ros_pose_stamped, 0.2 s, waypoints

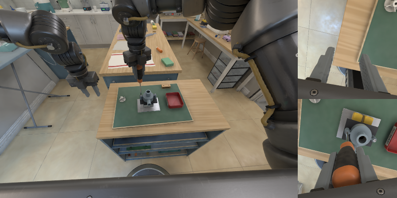R 541 28 269, 2 0 -100, 54 -84 1, 29. L 490 272 194, 0 0 -100, 6 -100 0, 43. Base. Head -2 50. Camera 127 -3 568, 65 -3 -76, -4 -100 0
right_pose: {position: {x: 0.5406, y: 0.0281, z: 0.2693}, orientation: {x: 0.960, y: 0.280, z: 0.009, w: 0.001}}
right_gripper: {position: 0.0288}
left_pose: {position: {x: 0.4899, y: 0.2718, z: 0.1936}, orientation: {x: -1.000, y: -0.029, z: 0.001, w: 0.001}}
left_gripper: {position: 0.0426}
base: {forward: 0.0000, left: 0.0000, turn_left: 0.000}
head: {pan: -0.041, tilt: 0.868}

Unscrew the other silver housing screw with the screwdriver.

right_pose: {position: {x: 0.5409, y: 0.0283, z: 0.2621}, orientation: {x: 0.974, y: 0.225, z: 0.009, w: 0.002}}
right_gripper: {position: 0.0001}
left_pose: {position: {x: 0.4900, y: 0.2718, z: 0.1932}, orientation: {x: -1.000, y: -0.029, z: 0.001, w: 0.001}}
